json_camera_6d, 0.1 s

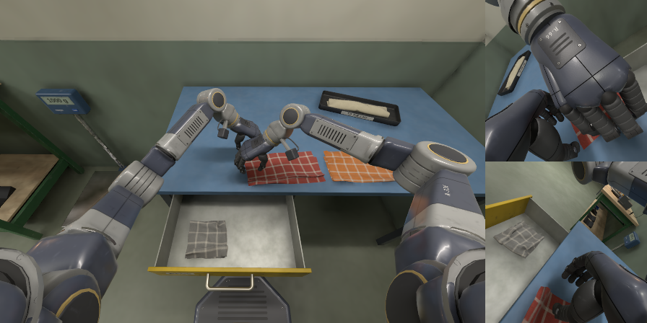R 32 26 644, 0 62 79, -99 8 -6, 43, tips 15 18 125, 21 76 126, 4 76 125, -13 77 122, -28 79 109. L 22 -48 701, 0 61 79, -100 7 -6, 43, tips 15 -18 124, 21 -76 126, 4 -76 125, -13 -76 122, -28 -78 109. Base. Head 0 52. Camera 1463, 0 -61 -79
{"right": {"position": [0.032, 0.026, 0.644], "rotation": [0.100, 0.784, -0.613, -0.995, 0.082, -0.059], "gripper": 0.043, "thumb": [0.015, 0.018, 0.125], "index": [0.021, 0.076, 0.126], "middle": [0.004, 0.076, 0.125], "ring": [-0.013, 0.077, 0.122], "little": [-0.028, 0.079, 0.109]}, "left": {"position": [0.022, -0.048, 0.701], "rotation": [0.097, 0.788, -0.608, -0.995, 0.075, -0.062], "gripper": 0.043, "thumb": [0.015, -0.018, 0.124], "index": [0.021, -0.076, 0.126], "middle": [0.004, -0.076, 0.125], "ring": [-0.013, -0.076, 0.122], "little": [-0.028, -0.078, 0.109]}, "base": [0.000, 0.000, 0.000], "head": [0.000, 0.908]}

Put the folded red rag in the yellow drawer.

{"right": {"position": [0.034, 0.026, 0.643], "rotation": [0.101, 0.784, -0.612, -0.995, 0.081, -0.059], "gripper": 0.043, "thumb": [0.015, 0.018, 0.125], "index": [0.021, 0.076, 0.126], "middle": [0.004, 0.076, 0.125], "ring": [-0.013, 0.076, 0.122], "little": [-0.028, 0.078, 0.109]}, "left": {"position": [0.024, -0.048, 0.701], "rotation": [0.097, 0.788, -0.607, -0.995, 0.075, -0.062], "gripper": 0.044, "thumb": [0.015, -0.018, 0.124], "index": [0.021, -0.076, 0.126], "middle": [0.004, -0.076, 0.125], "ring": [-0.013, -0.076, 0.122], "little": [-0.028, -0.078, 0.109]}, "base": [-0.001, -0.052, -0.002], "head": [0.000, 0.908]}
